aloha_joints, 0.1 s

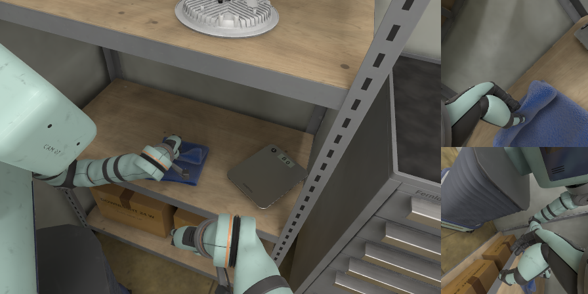R joints 102 60 -79 126 -90 57 100, 418 -21 154, 29 19 -94, -74 67 -9, 41, tips 12 13 104, 18 66 105, 3 66 106. L joints 24 24 -16 128 15 -137 118, 489 314 55, 19 28 -94, -53 -78 -34, 4, tips 12 -29 105, 17 -46 107, 4 -46 106. Torso joints 71. Camera 325 -264 752, 32 59 -74, 91 -42 6
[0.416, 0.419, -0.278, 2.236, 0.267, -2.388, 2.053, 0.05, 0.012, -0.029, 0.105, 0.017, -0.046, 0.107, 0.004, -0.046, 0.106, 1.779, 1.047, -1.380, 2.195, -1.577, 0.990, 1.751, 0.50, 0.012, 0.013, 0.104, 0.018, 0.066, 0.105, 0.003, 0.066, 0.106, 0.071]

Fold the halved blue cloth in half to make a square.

[0.418, 0.414, -0.279, 2.232, 0.264, -2.391, 2.055, 0.00, 0.015, -0.054, 0.095, 0.016, -0.027, 0.098, 0.004, -0.037, 0.101, 1.779, 1.047, -1.380, 2.195, -1.577, 0.989, 1.751, 0.50, 0.013, 0.013, 0.104, 0.018, 0.066, 0.105, 0.004, 0.066, 0.106, 0.071]
